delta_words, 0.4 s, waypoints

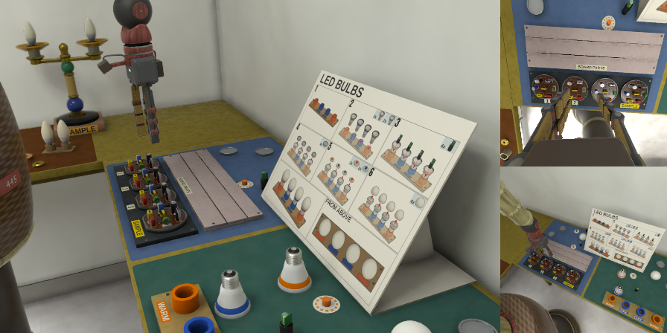R -259 345 1074, 0 100 1, 45 1 -89, 57. Base. Camera 1286, -2 39 92, 100 6 0

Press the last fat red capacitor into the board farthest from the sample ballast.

R right 6 up 1 near 7 tipnear 1 cw 6 open 42 B500500500
